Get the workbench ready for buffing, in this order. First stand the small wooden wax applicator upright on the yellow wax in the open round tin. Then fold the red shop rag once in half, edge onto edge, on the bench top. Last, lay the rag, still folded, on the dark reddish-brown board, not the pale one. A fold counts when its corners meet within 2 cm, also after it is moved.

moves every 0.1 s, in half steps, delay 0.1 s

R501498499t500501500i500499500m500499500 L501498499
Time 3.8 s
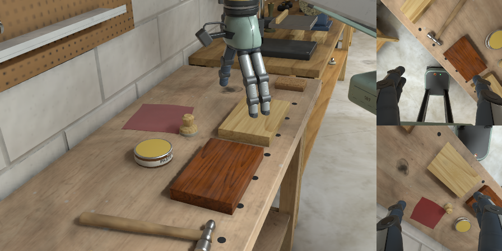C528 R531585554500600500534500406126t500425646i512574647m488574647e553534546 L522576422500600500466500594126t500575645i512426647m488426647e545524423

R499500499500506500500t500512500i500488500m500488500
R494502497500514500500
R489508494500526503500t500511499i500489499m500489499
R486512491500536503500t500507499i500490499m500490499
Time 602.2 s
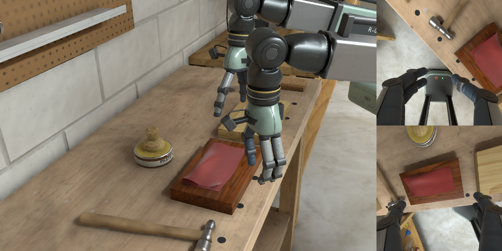C528 R525605482488598486558518579126t500425645i512574646m488575646e556552495 L531614416499600500466500594046t500532646i512469647m488469647e557557418

R527460615494508506500
R527464615494506506500
R525466614494506506500
R522472595494506506500
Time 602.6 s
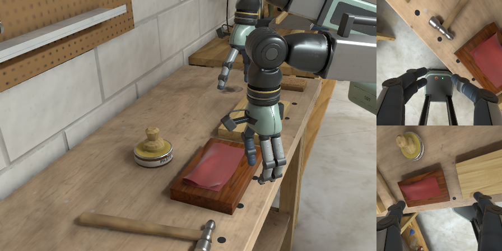C528 R530598502484597482561524576126t500424645i512574646m488574647e563548513 L531614416499600500466500594046t500532646i512469647m488469647e557557418

R516478573496506504500
R510486540
hold
hold
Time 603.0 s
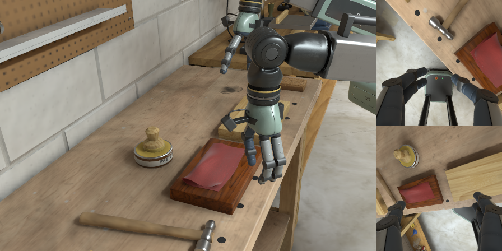C528 R532596512482596480562527573126t500424645i512574646m488574647e566546521 L531614416499600500466500594046t500532646i512469647m488469647e557557418

hold
hold
hold
R500498500
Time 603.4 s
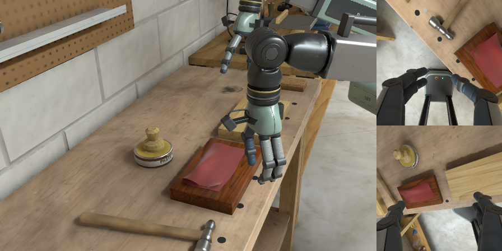C528 R532596512482596481562526574126t500424645i512574646m488574647e566546521 L531614416499600500466500594046t500532646i512469647m488469647e557557419

hold
hold
hold
hold
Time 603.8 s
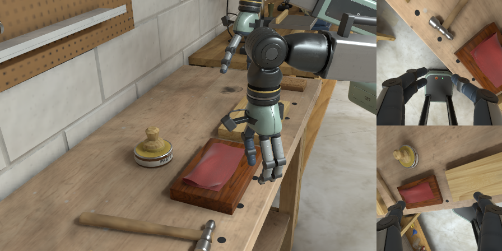C528 R532596512482596481562526574126t500424645i512574646m488574647e566546521 L531614416499600500466500594046t500532646i512469647m488469647e557557418

done
